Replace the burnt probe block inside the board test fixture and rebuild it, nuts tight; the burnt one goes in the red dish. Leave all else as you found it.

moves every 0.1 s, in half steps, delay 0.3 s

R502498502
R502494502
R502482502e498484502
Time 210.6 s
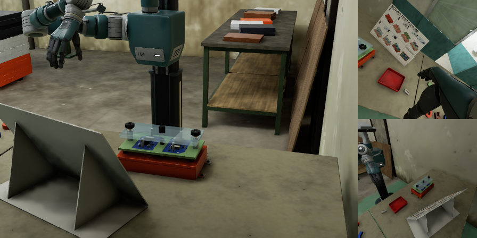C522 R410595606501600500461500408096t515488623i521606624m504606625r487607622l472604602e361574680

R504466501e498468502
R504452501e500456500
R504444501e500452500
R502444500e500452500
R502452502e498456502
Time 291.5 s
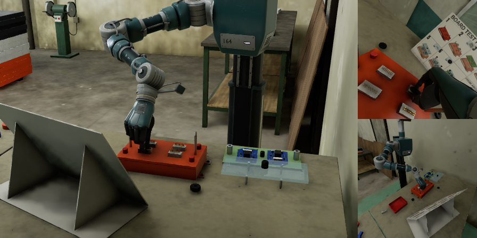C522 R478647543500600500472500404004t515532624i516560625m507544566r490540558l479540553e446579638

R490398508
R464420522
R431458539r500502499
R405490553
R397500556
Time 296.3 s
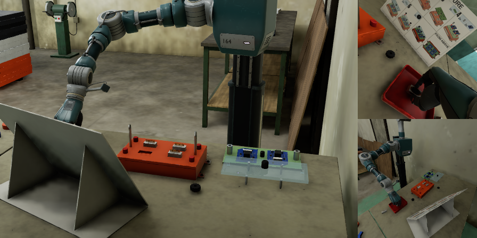C522 R416656576500600500473500404011t515529624i515564626m507545563r490543556l478542551e439574673

Rm499500505
Rm500500502r500500502l500500502
Rm500500502r500500502
Rm500500502r500500502
Rr500500502l501500501
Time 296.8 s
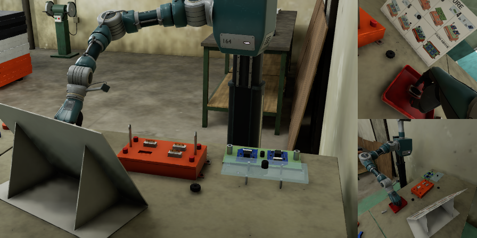C522 R416656576500600500473500404019t515523624i516571626m506544572r490541562l478540556e439574673

Rr500500502l501500501
R504488501
R504474501l500499501
R502454500
R500436502
R488426511500506500500e498472519
R467430525500514500500
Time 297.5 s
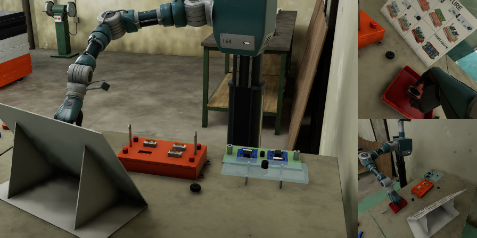C522 R416653576500600500473500404019t515523624i516571626m506544574r490541566l479539559e439573674

R443448541500522500500
R427474550500528498500
R420496556500534500500
R420510556500538500500
R434528547500532500500
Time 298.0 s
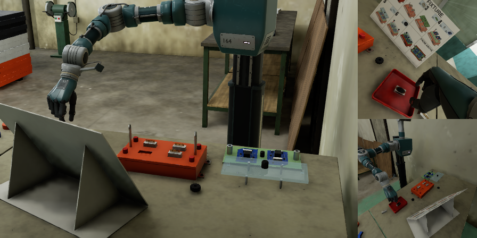C522 R411639579500600500467500406019t515523624i516571626m506544574r490541566l478539560e438567680

R456550532
R479558517
R495550507
R502530502500500502500
R504512501
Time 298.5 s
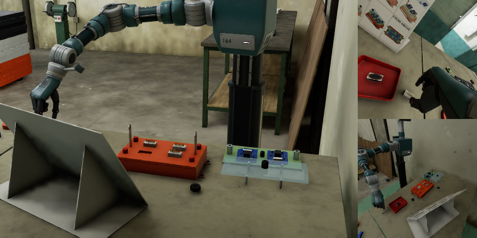C522 R391641592501600500442500419019t515523624i516571626m506544574r490541566l478539560e439569683

hold
hold
hold
hold
R497510497500498502500t501502499i500497499e499500486
R492522493t500507499i500492499m500500499r500500499l501501499
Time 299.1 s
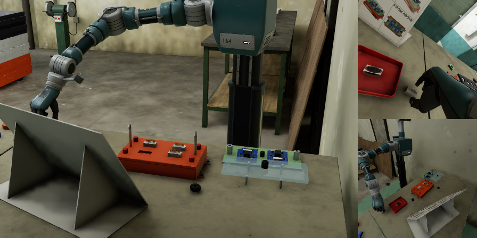C522 R389650594500600500442500419019t515523624i516571626m506544574r490541566l478539560e439571681

R495528495t500502500i500498500m500500501r500499500l501500500
R500526500t500505499i500495499m500500499r500500499l500500499
R505516503t500498501i499503501m500500501r500500501l500500501
hold
Ri500503500
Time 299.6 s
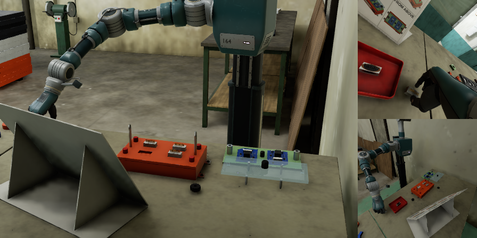C522 R387655593500600500442500418013t515527624i516566625m506544574r490540566l479539559e439572678

hold
R504498499t500504500i500495500
Rt500506500i500496500
Rt500506500i500495500
Rt500505500i500494500
Rt500505500
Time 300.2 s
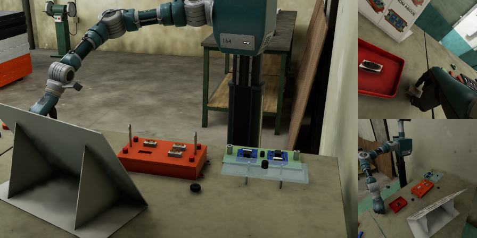C522 R387657593500600500442500418012t515528625i515566626m506544575r490540566l479539560e439573677

Rt500502499i500498499
Rt500507498i501494498m500500498r500500499l500500499
Rt501512496i502488496m500500497r500500497l500500497
Rt501515495i502486495m500500497l501500497
Rm500500497r500500497
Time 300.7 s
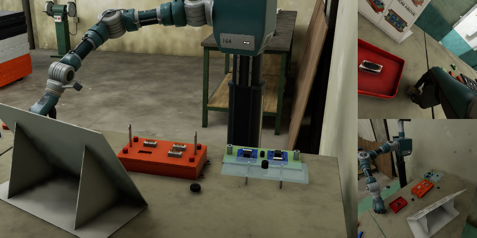C522 R387657593500600500442500418006t515532625i515562626m506544575r490540566l479539560e439573677

Ri502486495m500500497r500500497l501501497
Rm500500497r500500497
Rm500500497r500500497l500500498
R504494501m500500497r500500497l500500498
R504480501
R502462502m500500497r500501497l500501498
